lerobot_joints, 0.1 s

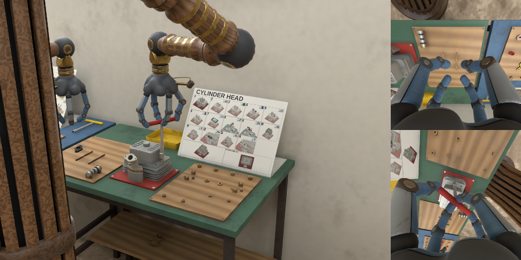R joints 4 57 -94 89 56 -86 -84, 507 189 228, 0 0 -100, -99 14 0, 103, tips 0 -62 178, 14 0 179, 0 61 178, -14 0 179. L joints -50 -50 60 120 41 -89 -23, 314 531 188, 0 0 -100, -91 42 0, 41, tips 0 30 178, 31 0 178, 0 -30 178, -30 0 178. Torso joints 662. Base. Camera -438 -1083 807, 61 70 -36, 75 -66 0
{"right_j1.pos": 3.6, "right_j2.pos": 56.6, "right_j3.pos": -93.8, "right_j4.pos": 89.1, "right_j5.pos": 56.5, "right_j6.pos": -86.1, "right_j7.pos": -84.0, "right_grip.pos": 53, "right_thumb_x.pos": 0.0, "right_thumb_y.pos": -61.7, "right_thumb_z.pos": 178.0, "right_index_x.pos": 14.2, "right_index_y.pos": -0.2, "right_index_z.pos": 179.0, "right_middle_x.pos": 0.1, "right_middle_y.pos": 60.8, "right_middle_z.pos": 177.8, "right_ring_x.pos": -13.6, "right_ring_y.pos": 0.4, "right_ring_z.pos": 178.6, "left_j1.pos": -50.4, "left_j2.pos": -50.0, "left_j3.pos": 59.7, "left_j4.pos": 120.4, "left_j5.pos": 41.4, "left_j6.pos": -89.5, "left_j7.pos": -22.8, "left_grip.pos": 21, "left_thumb_x.pos": 0.0, "left_thumb_y.pos": 30.5, "left_thumb_z.pos": 178.3, "left_index_x.pos": 30.9, "left_index_y.pos": -0.5, "left_index_z.pos": 178.4, "left_middle_x.pos": 0.3, "left_middle_y.pos": -30.2, "left_middle_z.pos": 178.4, "left_ring_x.pos": -30.2, "left_ring_y.pos": -0.3, "left_ring_z.pos": 178.4, "t1.pos": 661.9, "forward.pos": 0.0, "left.pos": 0.0, "turn_left.pos": 0.0}

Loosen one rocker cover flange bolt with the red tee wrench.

{"right_j1.pos": 3.2, "right_j2.pos": 59.9, "right_j3.pos": -97.0, "right_j4.pos": 88.8, "right_j5.pos": 59.5, "right_j6.pos": -82.8, "right_j7.pos": -106.5, "right_grip.pos": 45, "right_thumb_x.pos": 1.0, "right_thumb_y.pos": -32.7, "right_thumb_z.pos": 169.9, "right_index_x.pos": -24.7, "right_index_y.pos": -0.3, "right_index_z.pos": 149.1, "right_middle_x.pos": 2.4, "right_middle_y.pos": 19.8, "right_middle_z.pos": 162.9, "right_ring_x.pos": 17.5, "right_ring_y.pos": -0.5, "right_ring_z.pos": 155.6, "left_j1.pos": -50.4, "left_j2.pos": -50.0, "left_j3.pos": 59.6, "left_j4.pos": 120.3, "left_j5.pos": 41.4, "left_j6.pos": -89.4, "left_j7.pos": -22.8, "left_grip.pos": 21, "left_thumb_x.pos": 0.0, "left_thumb_y.pos": 30.5, "left_thumb_z.pos": 178.3, "left_index_x.pos": 31.0, "left_index_y.pos": -0.5, "left_index_z.pos": 178.4, "left_middle_x.pos": 0.5, "left_middle_y.pos": -31.0, "left_middle_z.pos": 178.4, "left_ring_x.pos": -30.2, "left_ring_y.pos": -0.1, "left_ring_z.pos": 178.1, "t1.pos": 662.2, "forward.pos": -0.2, "left.pos": -0.1, "turn_left.pos": 0.0}
